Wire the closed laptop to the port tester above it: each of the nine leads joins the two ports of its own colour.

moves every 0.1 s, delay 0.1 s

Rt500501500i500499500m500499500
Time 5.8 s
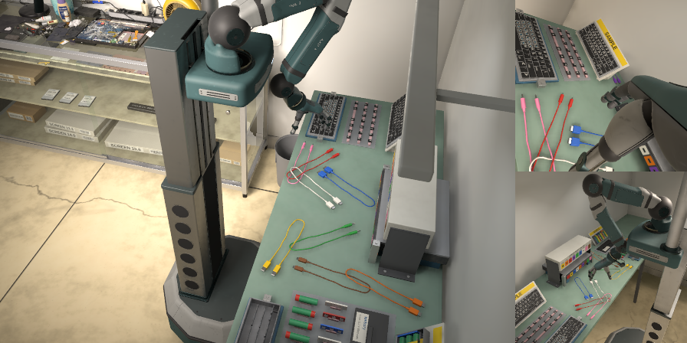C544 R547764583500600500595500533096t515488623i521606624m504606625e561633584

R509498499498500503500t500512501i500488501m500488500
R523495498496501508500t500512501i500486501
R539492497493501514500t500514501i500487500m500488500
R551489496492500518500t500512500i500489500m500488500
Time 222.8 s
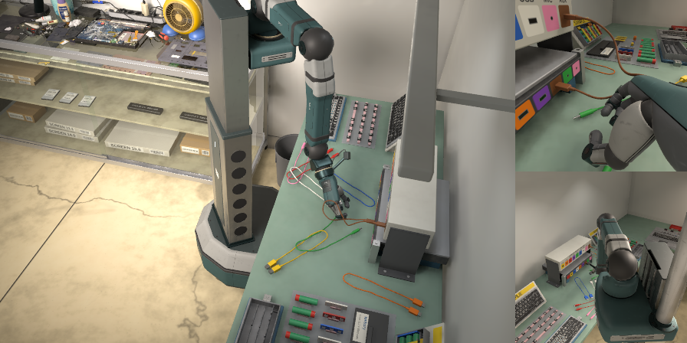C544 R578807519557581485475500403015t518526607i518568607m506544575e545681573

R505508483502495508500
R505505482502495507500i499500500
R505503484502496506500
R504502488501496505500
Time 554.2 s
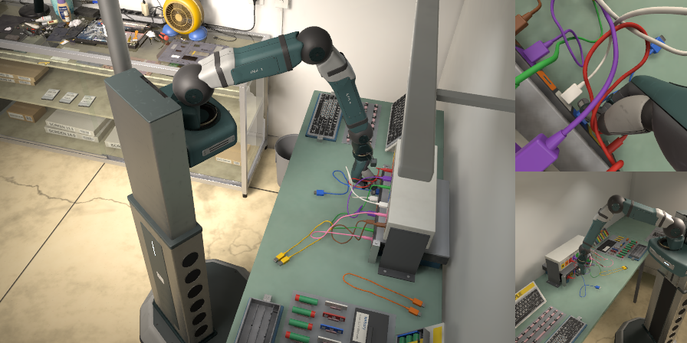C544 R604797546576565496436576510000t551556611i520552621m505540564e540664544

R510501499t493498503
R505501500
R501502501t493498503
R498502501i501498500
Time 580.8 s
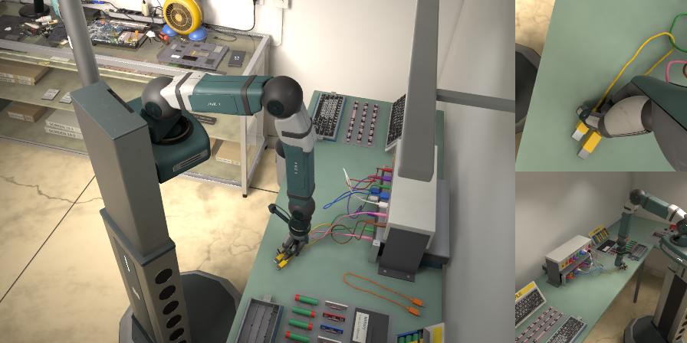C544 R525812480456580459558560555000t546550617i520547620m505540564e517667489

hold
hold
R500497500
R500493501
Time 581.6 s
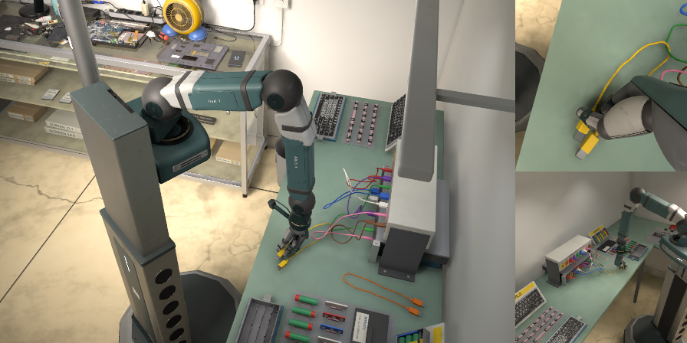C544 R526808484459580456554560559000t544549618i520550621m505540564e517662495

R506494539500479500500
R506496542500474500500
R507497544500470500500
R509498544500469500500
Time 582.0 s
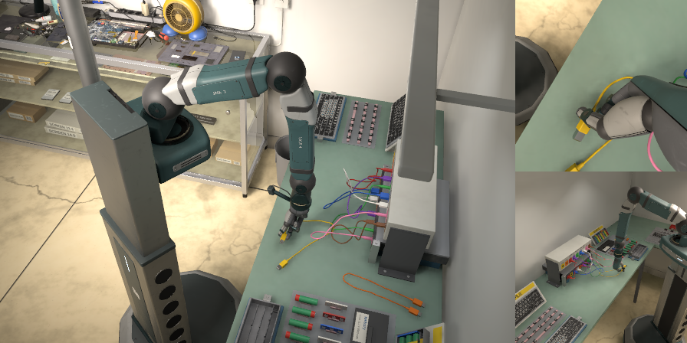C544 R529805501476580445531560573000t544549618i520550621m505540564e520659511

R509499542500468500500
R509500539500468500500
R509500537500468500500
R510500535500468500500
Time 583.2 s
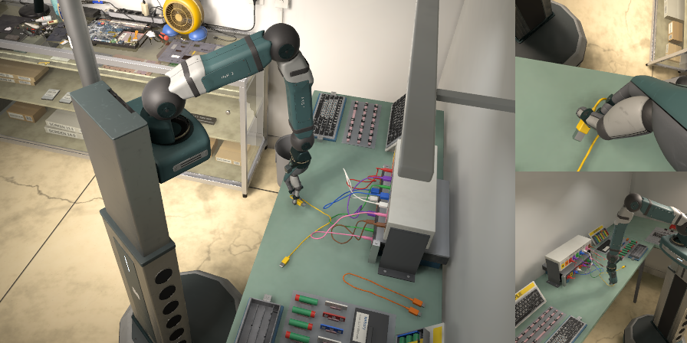C544 R540805538538580453449560562000t544549618i520550621m505540564e518660541

R500500500500500500500 B504500500
B517500500
B533500500
B544500500
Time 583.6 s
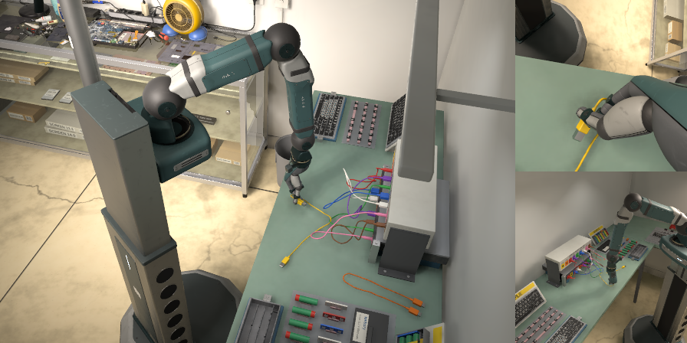C544 R545805541538580454450560562000t544549618i520550621m505540564e523660545

B547500500
B543500500
B530500501
B513500501
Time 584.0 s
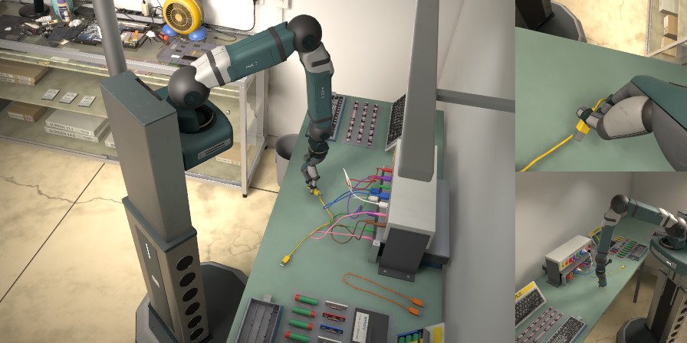C544 R559805553538580453449560562000t544549618i520550621m505540564e537660556

hold
hold
hold
hold
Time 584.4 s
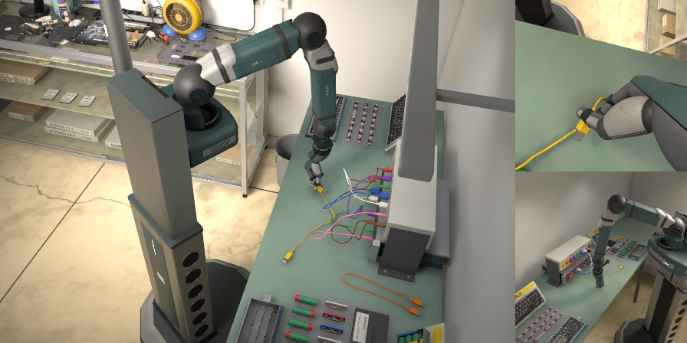C544 R559805553538580454449560562000t544549618i520550621m505540564e537660557

hold
hold
hold
Rt492501502i500498499
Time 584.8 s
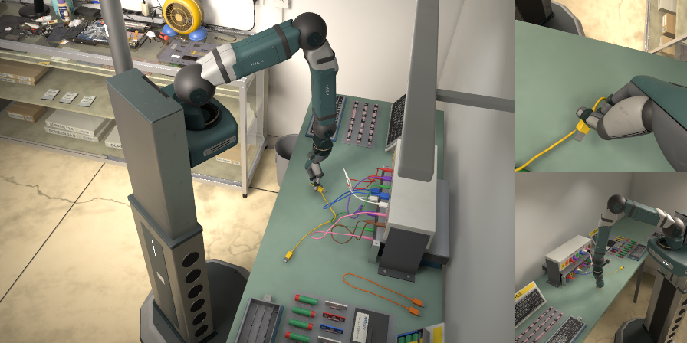C544 R559805553538580453449560562000t544549618i520550621m505540564e537660557

hold
hold
R503500504500494500500
R506501509500488500500
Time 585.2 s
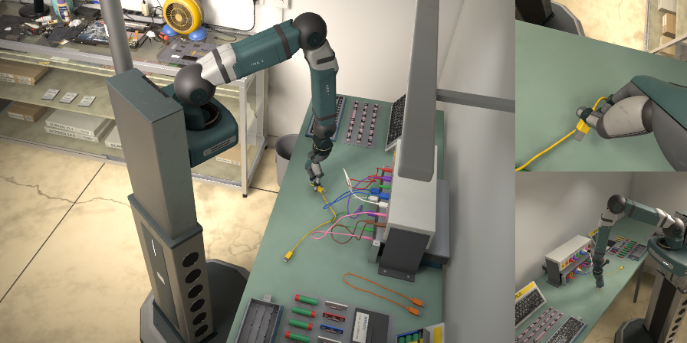C544 R559805553539580454449560561000t545549618i520550621m505540564e537660557

R509503514500482500500t493500501
R511503516500479500500
R513504516500477500500
R514505516500477500500
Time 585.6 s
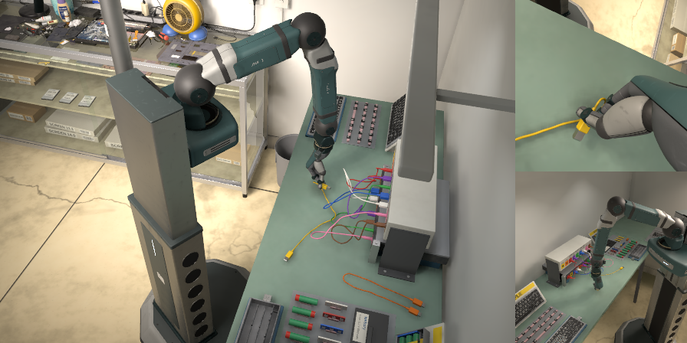C544 R564806560549580466434560545000t545549617i520550621m505540564e536662561

R514507514500477500500
R513508512500478500500
R511508509500484499500
R507507505500489499500
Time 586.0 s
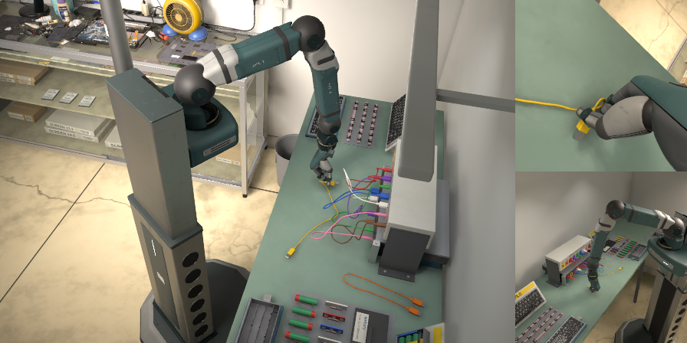C544 R570809566558580484423560522000t545549617i520550621m505540564e537667563

R505506503500493500500
R503504501500496500500
R501503500
R500501500
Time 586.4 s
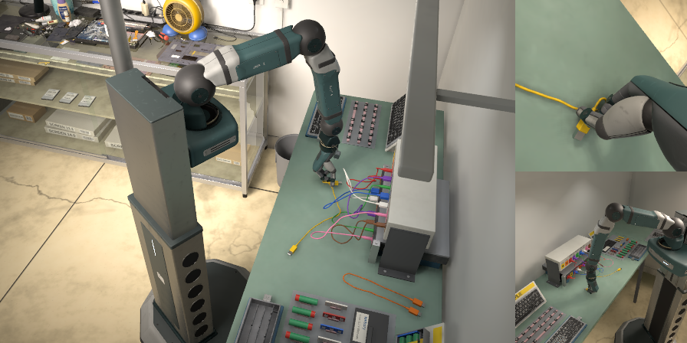C544 R572812568559580489422560515000t545549617i520550621m505540564e538669563

hold
hold
hold
R503500499500501500500
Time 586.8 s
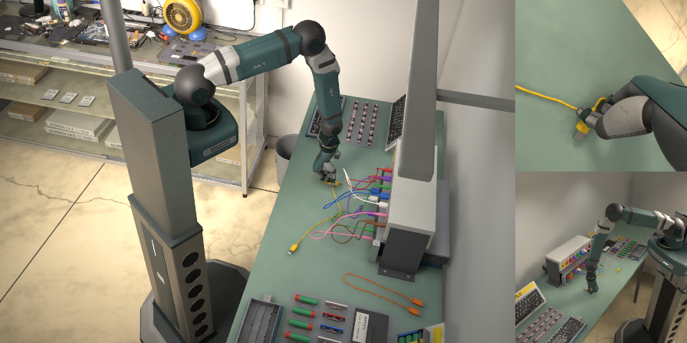C544 R572812568559580489422560515000t545549617i520550621m505540564e537669563

R508499498500503500500t495500501i500499499
R511499497500504500500
R513499497500504500500
R512500497500505500500
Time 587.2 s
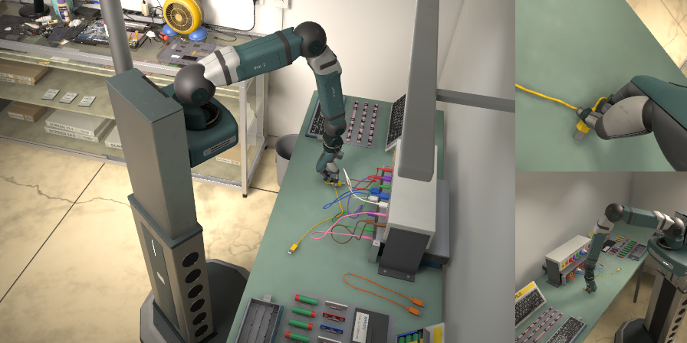C544 R576811567559580486422560518000t545549617i520550621m505540564e538670562

R511501497500505500500
R509501497500503500500
R507501498500502500500
R504502499
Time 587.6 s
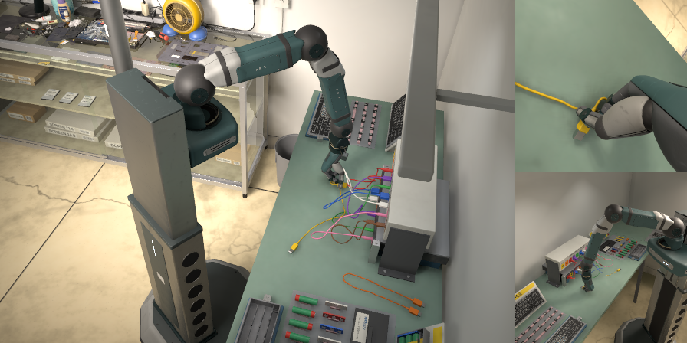C544 R580812566558580483423560523000t545549617i520550621m505540564e539672561

R502503499
hold
hold
R502498500
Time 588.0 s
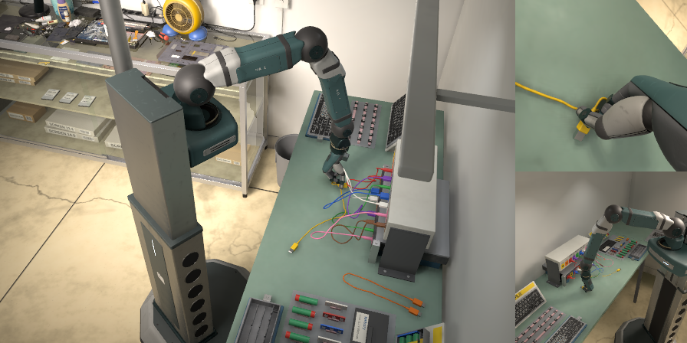C544 R580812565558580483423560523000t546549617i520549620m505540564e539672561

R503495499
R507492495500502500500
R512490491500504500500
R517489488500506500500i500498499
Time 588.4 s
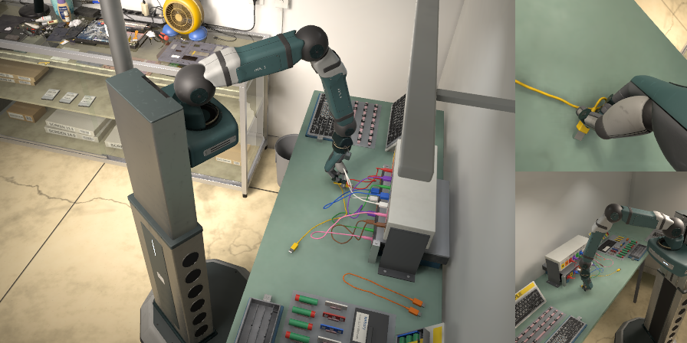C544 R584808563557580480424560526000t546549617i520550621m505540564e539670559

R519489487500506500500
R519489488500506500500
R519489489500505500500
R519490490500504500500
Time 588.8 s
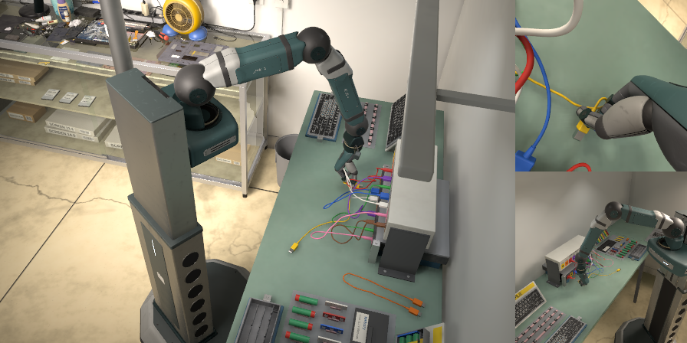C544 R592804558555580476427560532000t545549617i520550621m505540564e540670554

R518490491
R515490493500502499500
R512489496
R509490497500501500500
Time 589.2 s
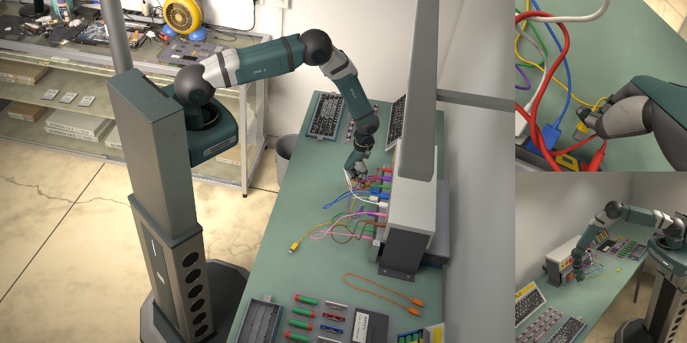C544 R598799555555580475428560534000t545549617i520550621m505540564e541669552

R507492498
hold
hold
R500500500
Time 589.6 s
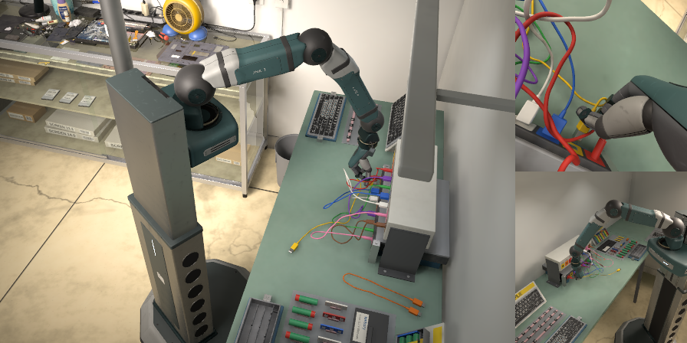C544 R600798555554580474428560534000t545549617i520550621m505540564e541669551

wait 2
R502501500500498500500
R504501500500496500500
R506501499500496500500
R506500499
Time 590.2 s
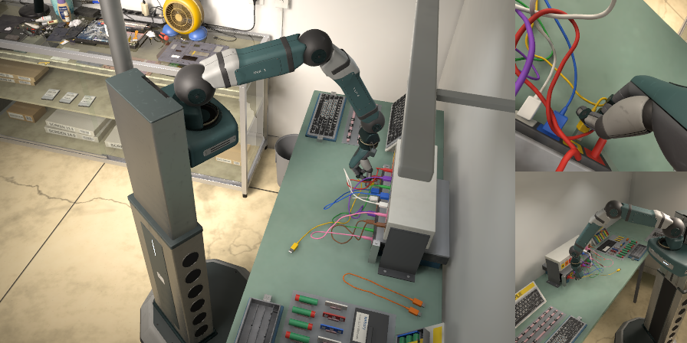C544 R602798555556580477426560531000t545549617i520550621m505540564e541670551

R504500499
R503500499
R503500499
R504500499500500499500
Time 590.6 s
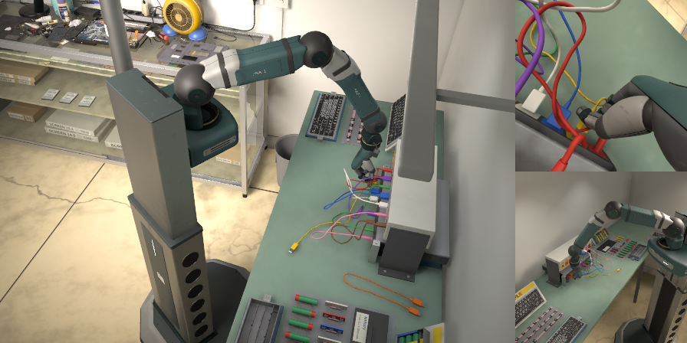C544 R603798554555580477426560531000t545550617i520550621m505540564e541671551

R504500499501500496500
R503500499501500493500
R503500499502501491500
R503499499502501491500
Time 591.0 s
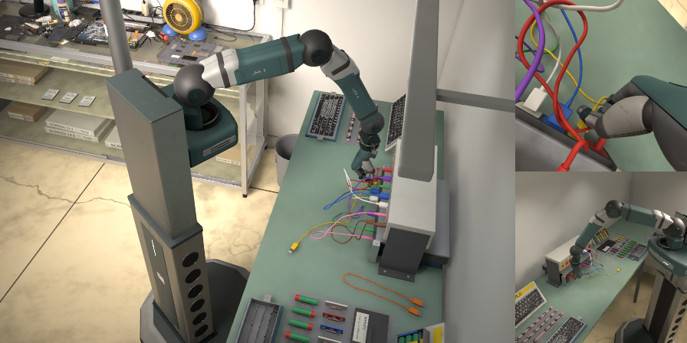C544 R603798554562575478432566532000t545551616i519551621m505540564e541668550

R503499499501500494500
hold
hold
R503500499501500494500
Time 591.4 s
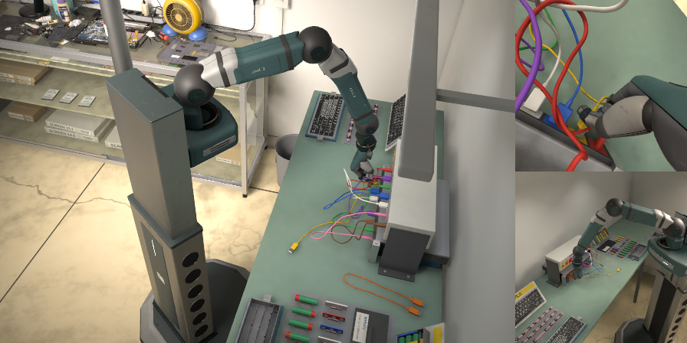C544 R603798554565573478435568533000t545551616i519551621m505540564e541667550

R502500499502500490500
R502499499502501488500
R502499499502501488500
R502499499502501488500
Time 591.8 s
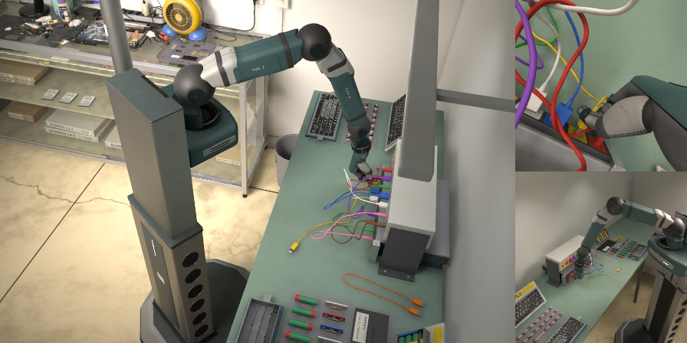C544 R603797554575562479446576536000t545550616i519552621m505540564e540664550

R502499499503502488500
R501500499502502489500
R502500499502501492500
R502500499
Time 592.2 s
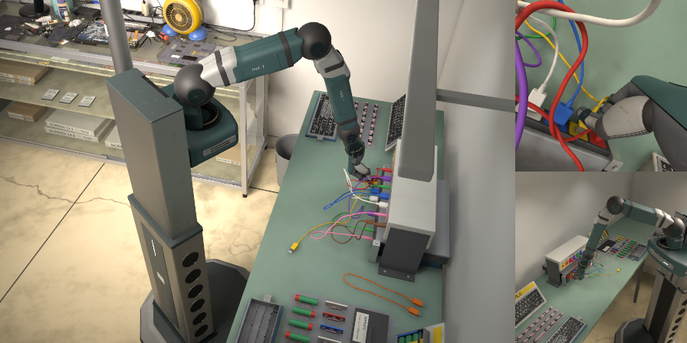C544 R604797554583552480459582540000t545548617i519552622m505540564e540664550

R502500499500500498500
hold
hold
R503500499
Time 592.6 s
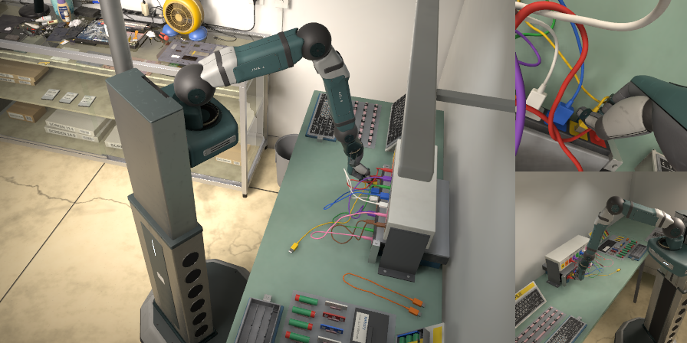C544 R604797554584551480460583540000t544549617i519552622m505540564e540664550

R504500499
R505499498
R506499498499498499500
R506499498
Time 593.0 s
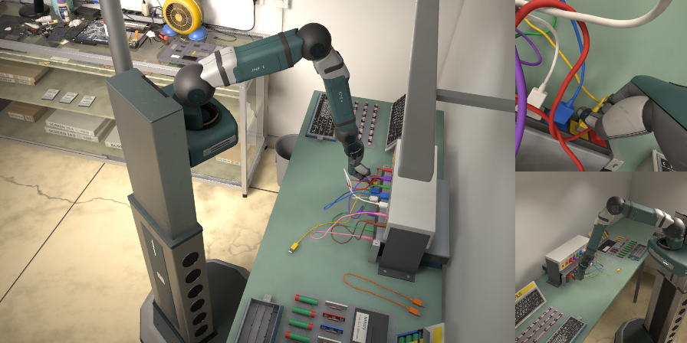C544 R604797554584550480460583539000t545549617i519552622m505540564e540664550

R505500498499498499500
R505499499499498500500
hold
hold
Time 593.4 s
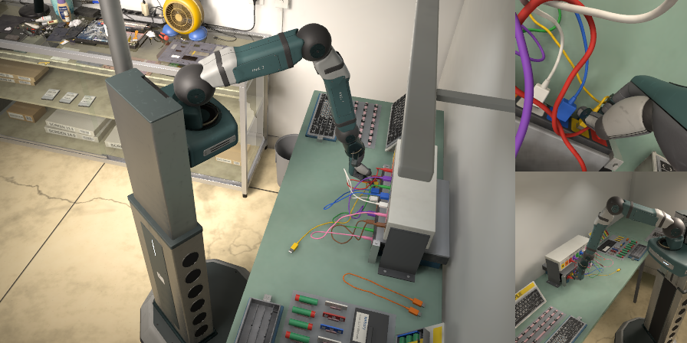C544 R605797553584550481458583537000t545549617i519552621m505540564e540664550

R504500499500500499500
hold
hold
Rt487510497
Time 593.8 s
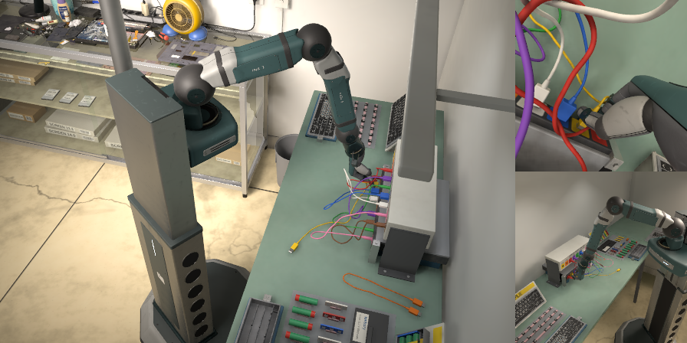C544 R605797553584550481459583537000t545549617i519552621m505540564e540664550

Rt487517493
Rt488517492
Rt489516493
Rt491511495i501494498
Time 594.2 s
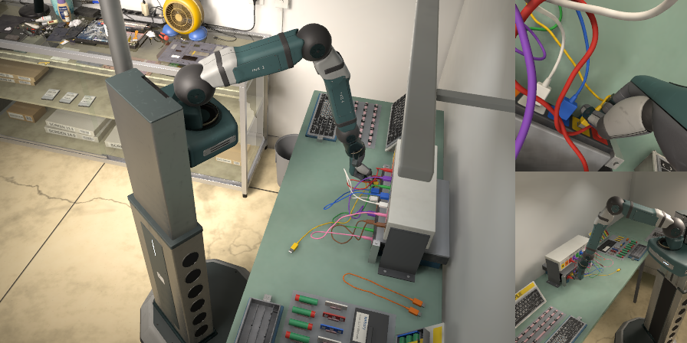C544 R605797553585550482459583537000t543555615i519555622m505540564e540664550

Rt491510496
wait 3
R504500499499498500500
R506500498498497499500
R507500498498496499500
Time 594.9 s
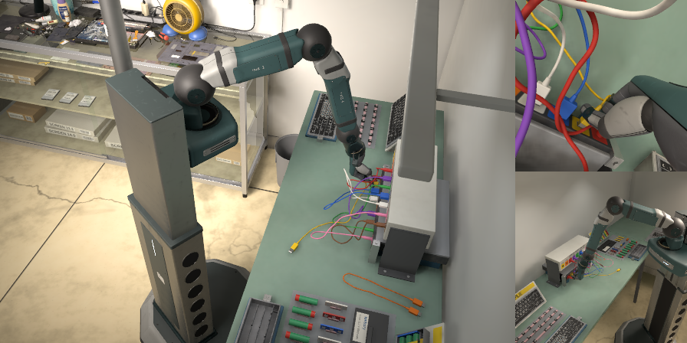C544 R605797553585550483458584535000t543555614i519555622m505540564e540664550

R507501498498495499500
R508501498497495499500
R509500497498495499500
R510500497498496499500
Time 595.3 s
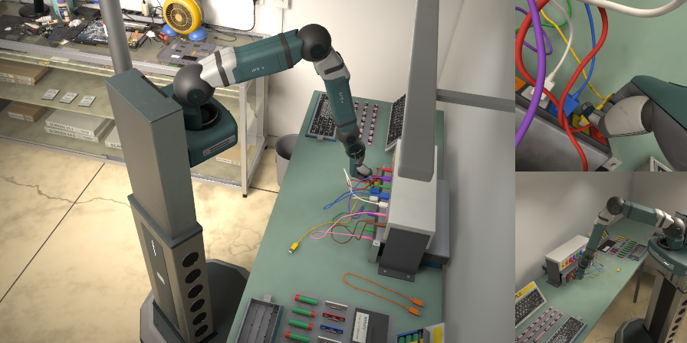C544 R606797553586549487456585530000t544558613i519556623m505540564e540665549

R511500497498497499500
hold
hold
R510500497
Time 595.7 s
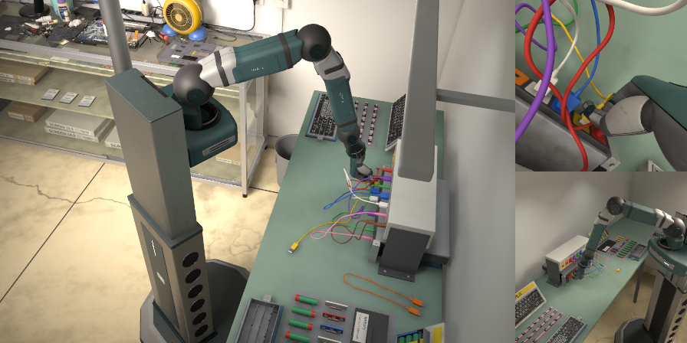C544 R606796553586549488455585527000t544560611i518557623m505540564e540665549

R508499497
R508499496
R507498495
R508498495
hold
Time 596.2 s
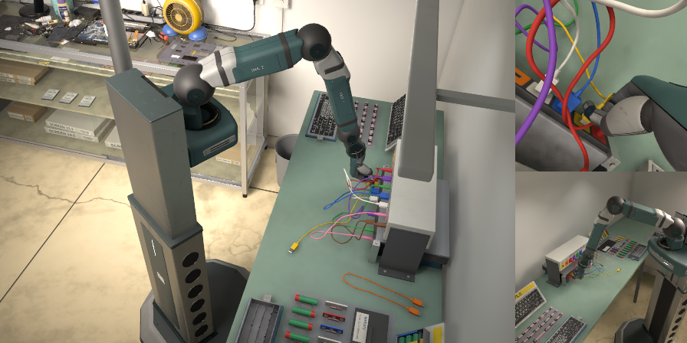C544 R606796553586549488455585527000t543559612i518558623m505540564e540664549

Ri501493498
hold
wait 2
R509499496499499498500
R510499496499498498500
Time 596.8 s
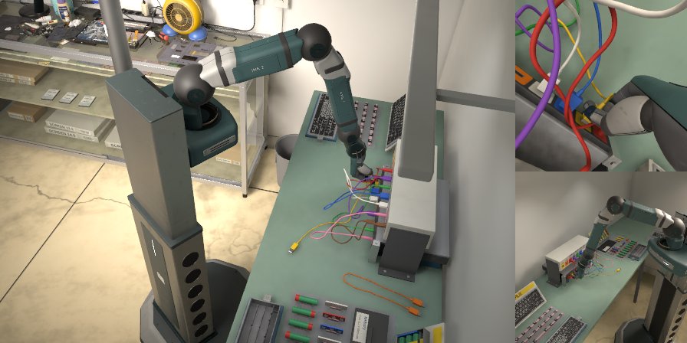C544 R606796553586549488455585527000t543561611i517559623m505540564e540664549

R510499495498497498500
R511500495498497499500
R512500495498497499500
R512499496498497498500
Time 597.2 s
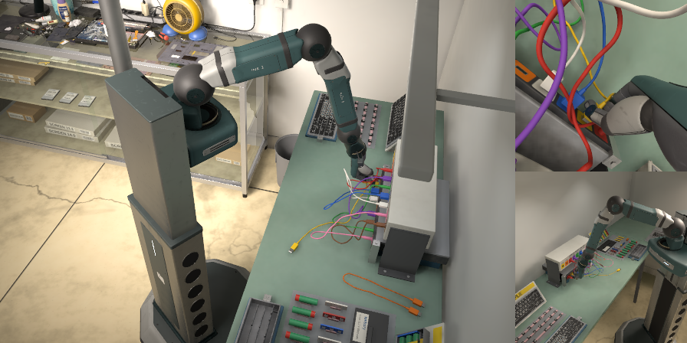C544 R607796552587549490454586524000t542562610i517560624m505540564e540664548

hold
hold
R512500496499498498500
R513500496498497498500
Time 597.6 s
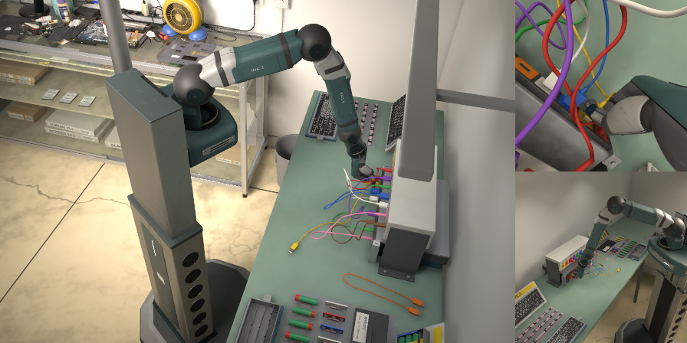C544 R607795552587548491454586523000t543563610i517561624m505540564e540664548

R514500496498497498500
R515500496498497498500
R515500496498497498500
R514500496498497498500
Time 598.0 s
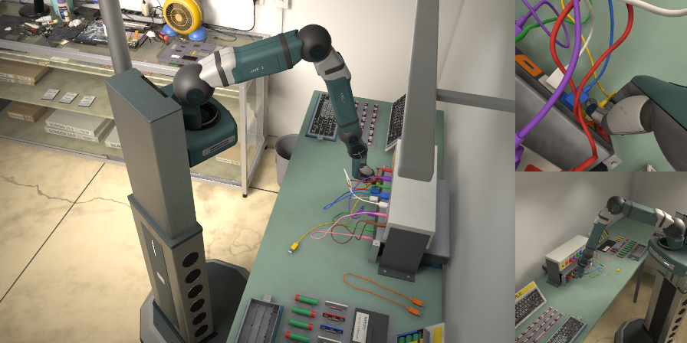C544 R608795552587549493454586520000t543565608i517561624m505540564e540665548

hold
R513500497499498497500
hold
hold
